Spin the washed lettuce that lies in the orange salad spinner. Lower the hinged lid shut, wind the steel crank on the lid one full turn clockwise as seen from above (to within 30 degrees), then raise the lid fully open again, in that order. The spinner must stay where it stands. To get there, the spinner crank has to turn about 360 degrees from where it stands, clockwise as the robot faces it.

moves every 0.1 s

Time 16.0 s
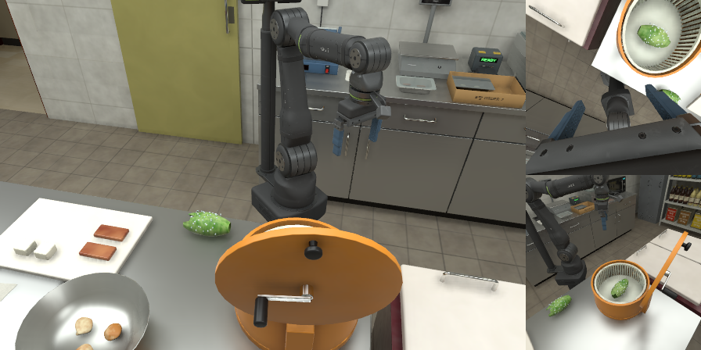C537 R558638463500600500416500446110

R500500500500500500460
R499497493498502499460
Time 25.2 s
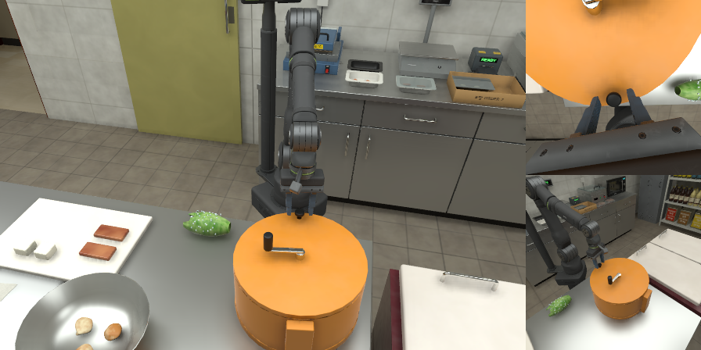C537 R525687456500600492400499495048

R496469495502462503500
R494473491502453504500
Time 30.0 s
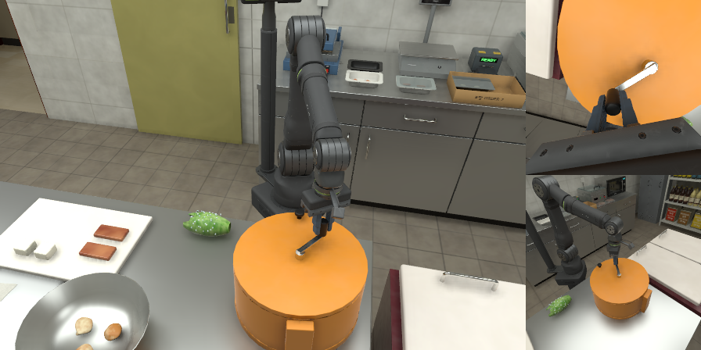C537 R539684434500600501405500468024

R515503476499536500500
R512503475499536500500
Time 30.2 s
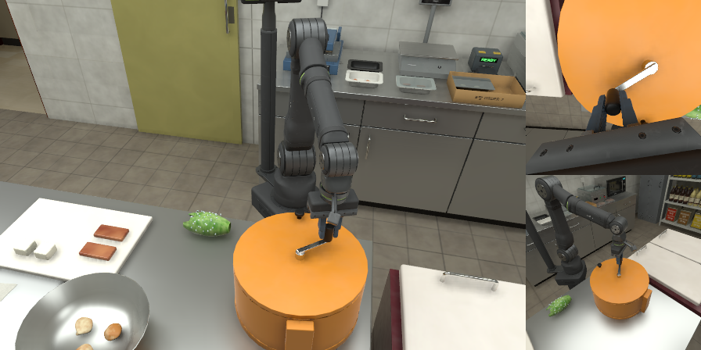C537 R542684429500600501400500494024

R508503473499537500500
R504503473499537500500
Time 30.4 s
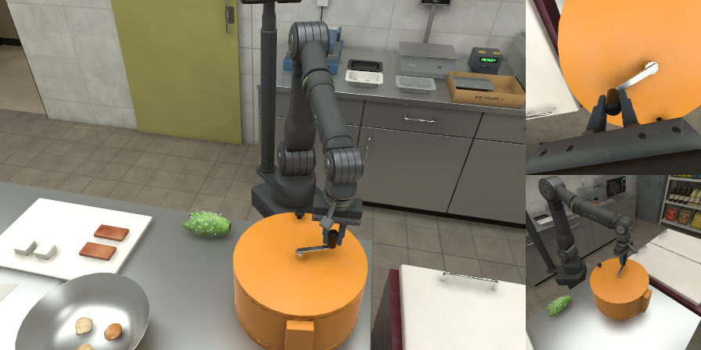C537 R543684424500600500403500523024

R500503473499536500500
R497503473500536500500
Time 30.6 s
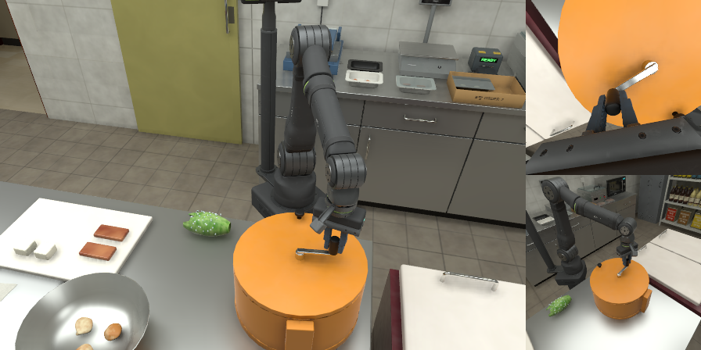C537 R543684418500600500413500548024

R493503473500537500500
R490503475500536500500
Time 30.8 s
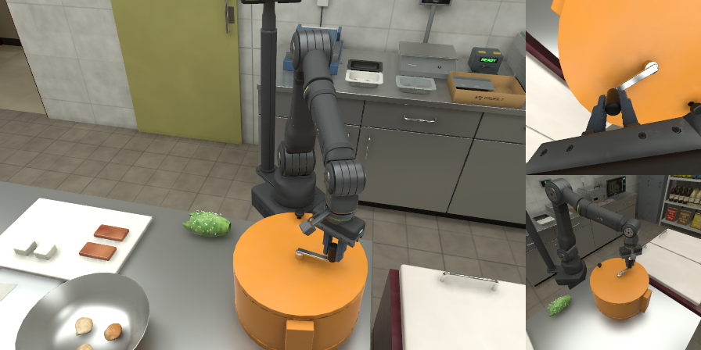C537 R542684413500600500429500571024

R486503477500536500500
R484503478500536500500
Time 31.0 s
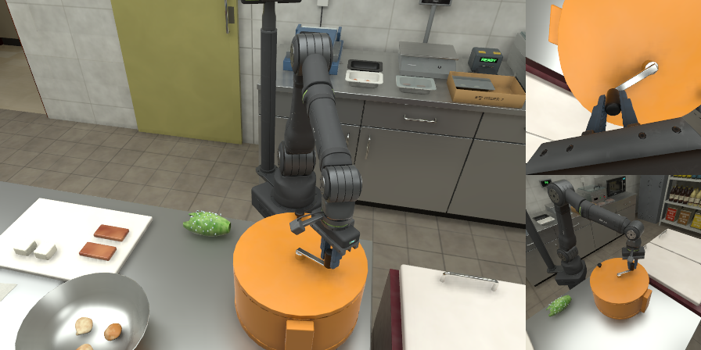C537 R539684408501600500451500587024

R480503481500537501500
R478503483500537501500
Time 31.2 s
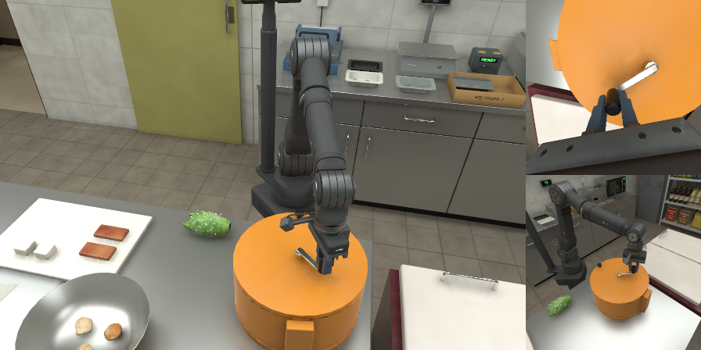C537 R534684404500600500478500597024

R477503487500536501500
R475503490500536500500
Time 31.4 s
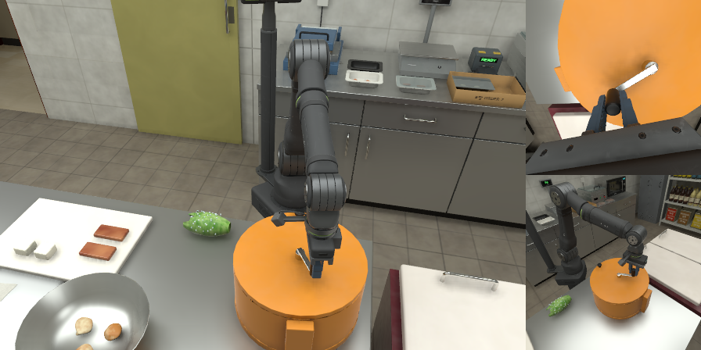C537 R530684402500600500505500600024

R474503494500535500500
R473503497500536500500
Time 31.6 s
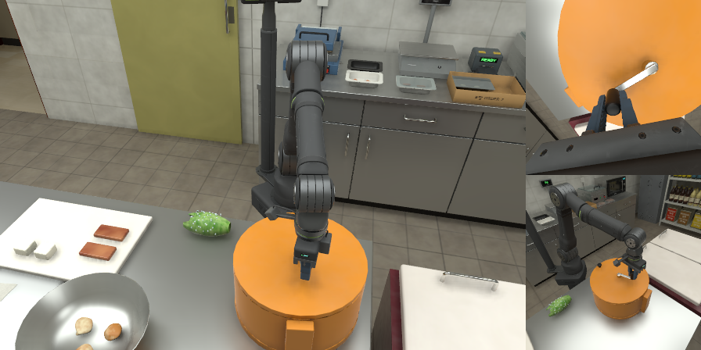C537 R524684401500600500532500595024

R474503501500536500500
R474503505500536500500
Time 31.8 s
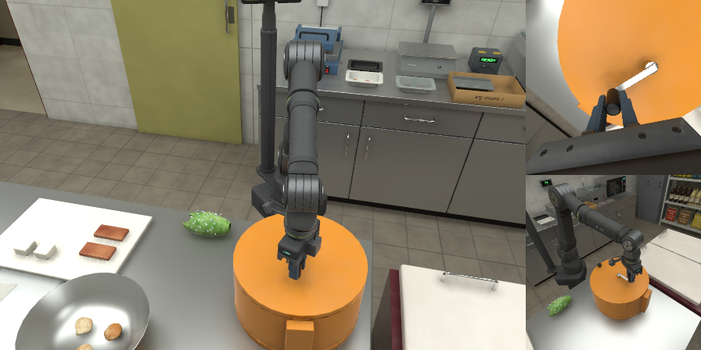C537 R519684402500600500557500582024

R474503508500537500500
R476503512500536501500
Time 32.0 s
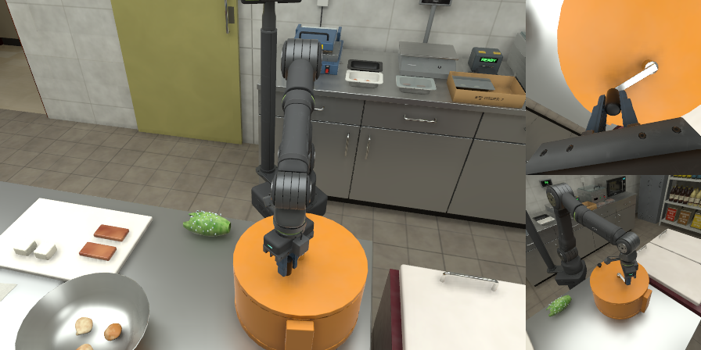C537 R513684404500600500577500563024

R478503515501536500500
R480503518501536500508
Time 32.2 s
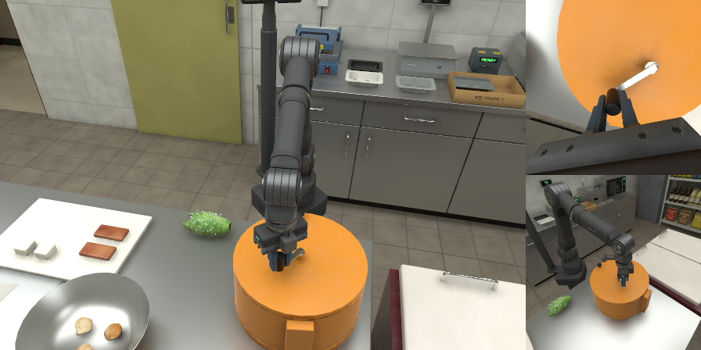C537 R509684407500600500592500540024

R484503519500533500500
R488502518500528500500
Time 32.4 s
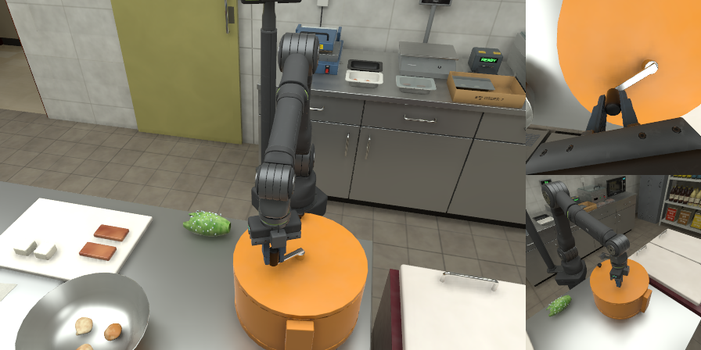C537 R506684411500600499598500517024

R492502515501523500500
R495502512501517500500
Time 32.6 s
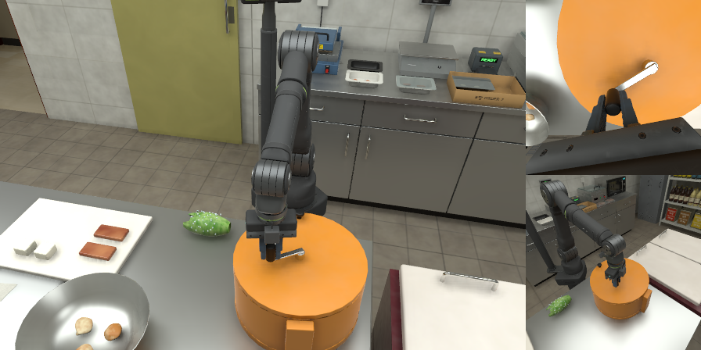C537 R505684414500600500600500502024

R496502511501509500500
R497502511
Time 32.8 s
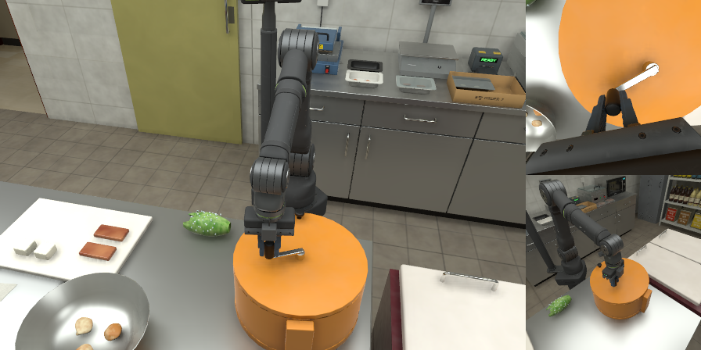C537 R504684416500600500600500497024

R498502511
R498502512
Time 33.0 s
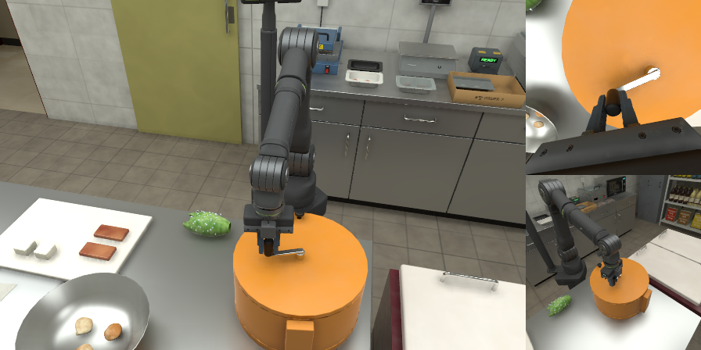C537 R504684418500600500600500497024

R499501512500500500500
R499501510500500500524
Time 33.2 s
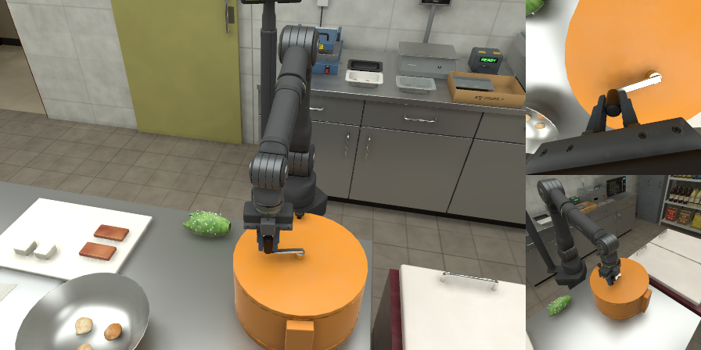C537 R503684420500600500600500496024

hold
R500500502
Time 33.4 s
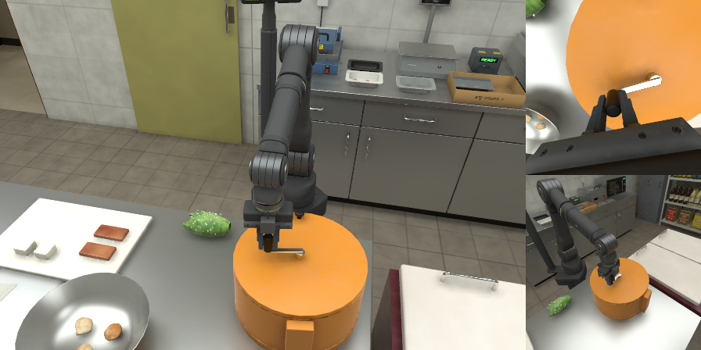C537 R503684421500600500600500496024

hold
hold
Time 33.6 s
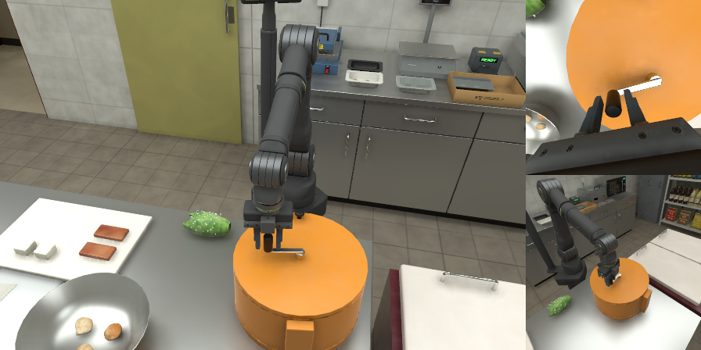C537 R503684421500600500600500497047

hold
hold
